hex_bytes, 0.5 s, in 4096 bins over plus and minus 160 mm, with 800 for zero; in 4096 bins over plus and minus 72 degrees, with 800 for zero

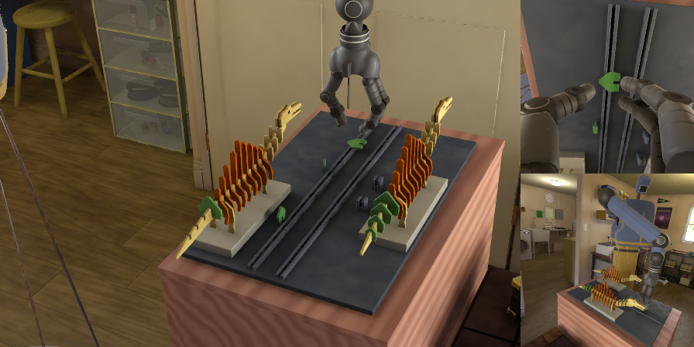R 161 847 1555, 1 100 -2, 88 -1 -47, 35, tips 0 -29 176, 15 28 178, -15 28 178. Base. Camera 927, -3 53 85, 100 5 0

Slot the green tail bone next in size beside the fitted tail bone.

7FE7FE8C4800800800C4E800800800800800800800800800800800800
